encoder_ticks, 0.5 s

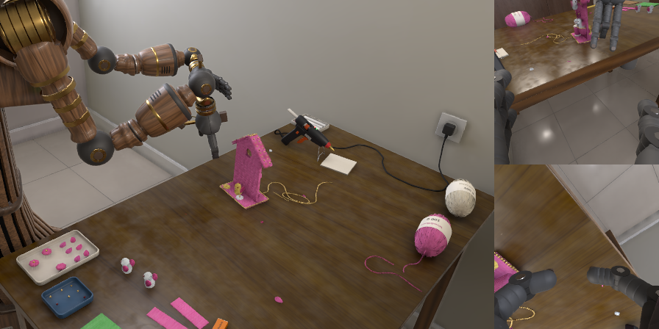R joints 16 1 108 2 -112 -78, 548 -244 59, 20 0 -98, 19 98 4, 28, tips 0 -28 128, 23 101 131, 0 17 131, -23 103 129. L joints 35 4 58 76 -94 -10, 637 50 107, -3 -96 -29, -98 9 -20, 126, tips 0 76 145, 23 -74 147, 0 -74 146, -23 -74 146. Torso joints 700. Camera 69 -1421 814, 39 76 -53, 91 -40 9
2228,2065,3272,2066,779,1156,28,0,-28,128,23,101,131,0,17,131,-23,103,129,2446,2090,2709,2918,975,1935,126,0,76,145,23,-74,147,0,-74,146,-23,-74,146,700

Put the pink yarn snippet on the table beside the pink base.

2363,2030,3055,2022,793,1213,18,0,-19,129,23,103,129,0,17,131,-23,102,129,2448,2090,2707,2918,974,1935,126,0,76,145,23,-74,147,0,-74,147,-23,-74,147,700
